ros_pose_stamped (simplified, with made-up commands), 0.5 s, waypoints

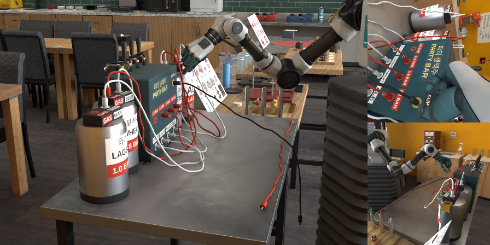R 601 -371 289, 43 -43 -79, 70 72 -1, 15, tips 15 26 124, 15 67 125, 6 44 74, -10 40 66, -22 39 59. Base. Camera 1094 1314 630, -26 -92 -30, -96 27 0
pose: {position: {x: 0.6008, y: -0.3708, z: 0.2887}, orientation: {x: 0.356, y: 0.877, z: -0.127, w: 0.296}}
gripper: {position: 0.0147}
thumb: {thumb_x: 0.0145, thumb_y: 0.0259, thumb_z: 0.1244}
index: {index_x: 0.0152, index_y: 0.0674, index_z: 0.1250}
middle: {middle_x: 0.0063, middle_y: 0.0438, middle_z: 0.0742}
ring: {ring_x: -0.0100, ring_y: 0.0399, ring_z: 0.0659}
little: {little_x: -0.0216, little_y: 0.0393, little_z: 0.0594}
base: {forward: 0.0000, left: 0.0000, turn_left: 0.000}

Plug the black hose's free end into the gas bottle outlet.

pose: {position: {x: 0.5738, y: -0.3697, z: 0.3023}, orientation: {x: 0.590, y: 0.783, z: -0.046, w: 0.191}}
gripper: {position: 0.0146}
thumb: {thumb_x: 0.0147, thumb_y: 0.0257, thumb_z: 0.1244}
index: {index_x: 0.0150, index_y: 0.0676, index_z: 0.1250}
middle: {middle_x: 0.0062, middle_y: 0.0437, middle_z: 0.0740}
ring: {ring_x: -0.0101, ring_y: 0.0398, ring_z: 0.0659}
little: {little_x: -0.0213, little_y: 0.0390, little_z: 0.0593}
base: {forward: 0.0002, left: -0.0001, turn_left: 0.000}
